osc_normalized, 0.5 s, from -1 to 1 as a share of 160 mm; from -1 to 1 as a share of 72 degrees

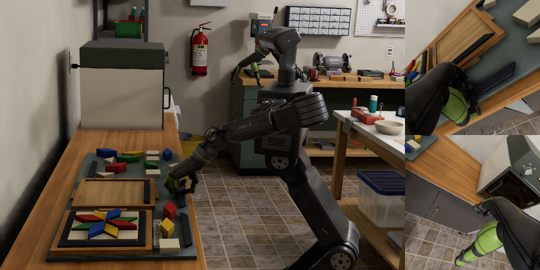R 248 -321 261, -1 0 -100, 97 26 -1, 96, tips 15 -12 123, 21 106 124, 4 106 125, -13 107 122, -28 104 102. L 242 499 15, 0 0 -100, -91 -41 0, 6, tips 18 -32 106, 18 -62 108, 6 -43 71, -10 -40 63, -21 -40 56. Base. Camera -286 1931 615, 30 -92 -25, -95 -32 4

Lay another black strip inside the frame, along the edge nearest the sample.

[0.001, 0.002, 0.000, 0.000, 0.000, 0.000, -1.00, 0.000, 0.000, 0.000, 0.000, 0.000, 0.000, 0.000, 0.000, 0.000, 0.000, 0.000, 0.000, 0.000, 0.000, 0.000, 0.012, 0.016, 0.112, 0.000, -0.001, 0.014, 1.00, 0.000, 0.000, 0.000, 0.000, 0.000, 0.000, 0.000, 0.000, -0.021, 0.001, -0.005, -0.013, -0.003, -0.004, -0.009, 0.000, 0.000, 0.000]
